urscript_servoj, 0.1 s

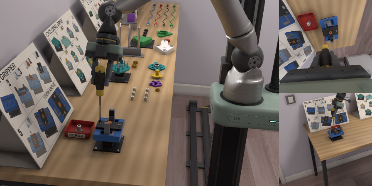R joints 69 25 3 94 26 50 -73, 337 -499 225, 41 -6 -91, 14 99 -1, 33. Torso joints 492. Camera 1626 -270 765, -91 -7 -40, -10 99 4
servoj([1.2063, 0.4376, 0.0486, 1.6447, 0.4472, 0.8745, -1.2793])
rq_move(179)
set_torso([0.492])

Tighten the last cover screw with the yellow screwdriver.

servoj([1.1498, 0.4123, -0.0021, 1.6936, 0.4411, 0.7910, -1.0965])
rq_move(202)
